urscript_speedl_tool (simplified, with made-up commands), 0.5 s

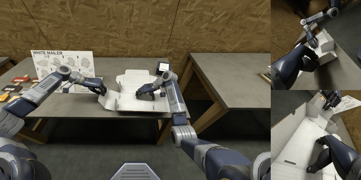R 72 576 442, -3 100 2, -98 -3 18, 96, tips 15 -12 122, 21 105 124, 4 107 125, -13 107 122, -28 103 103. L -211 502 420, 30 95 1, -95 30 -5, 0, tips 15 -40 124, 23 -52 124, 5 -53 125, -10 -41 57, -21 -41 52. Base. Head 0 48. Camera 591, 0 74 67, 100 0 0

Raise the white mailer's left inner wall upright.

right: speedl(in_tool([0.000, 0.000, 0.000, 0.00, 0.00, 0.00]), a=5)
right: rq_move(21)
right: set_thumb([0.003, -0.001, 0.000])
right: set_index([0.000, 0.000, 0.000])
right: set_middle([0.000, 0.000, 0.002])
right: set_ring([0.000, 0.000, 0.000])
right: set_little([0.000, 0.000, 0.000])
left: speedl(in_tool([0.008, -0.120, -0.033, -0.63, 0.01, 0.00]), a=5)
left: rq_move(254)
left: set_thumb([0.000, 0.000, 0.000])
left: set_index([0.000, 0.000, 0.000])
left: set_middle([0.000, 0.000, 0.000])
left: set_ring([0.000, 0.000, 0.000])
left: set_little([0.000, 0.000, 0.000])
set_base([0.000, 0.000, 0.000])
set_head([0.00, 0.00])
